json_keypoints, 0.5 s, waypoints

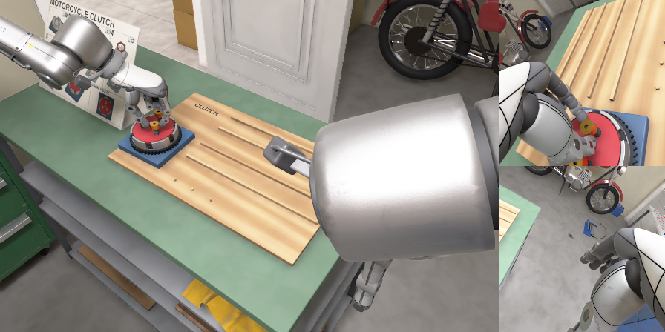R 535 -317 304, 0 0 -100, 100 0 0, 104, tips 9 -10 133, 25 112 135, 7 113 135, -11 113 131. L 570 303 93, -1 1 -100, -85 53 1, 10, tips 16 -32 133, 18 -69 135, 7 -49 68, -11 -46 60. Camera 283 -392 659, 45 55 -71, 76 -65 -2
{"right": {"points": [535.2, -317.6, 423.7, 473.3, -317.5, 303.7, 597.0, -317.4, 303.7], "thumb": [8.8, -10.0, 133.1], "index": [24.9, 112.2, 134.9], "middle": [6.5, 112.7, 135.3], "ring": [-11.4, 113.1, 131.3]}, "left": {"points": [571.3, 302.6, 212.7, 557.0, 311.4, 92.9, 582.7, 295.5, 92.5], "thumb": [15.6, -32.2, 133.2], "index": [17.8, -68.5, 134.7], "middle": [6.8, -48.8, 67.8], "ring": [-10.8, -46.2, 60.0]}}

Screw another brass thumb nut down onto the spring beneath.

{"right": {"points": [535.6, -318.1, 423.4, 473.5, -318.2, 303.5, 597.2, -318.2, 303.3]}, "left": {"points": [570.6, 303.1, 212.6, 555.5, 296.3, 92.6, 585.1, 308.8, 92.5], "thumb": [15.9, -32.0, 133.2], "index": [16.9, -71.0, 135.0], "middle": [6.9, -47.6, 78.3], "ring": [-10.7, -43.3, 69.8]}}
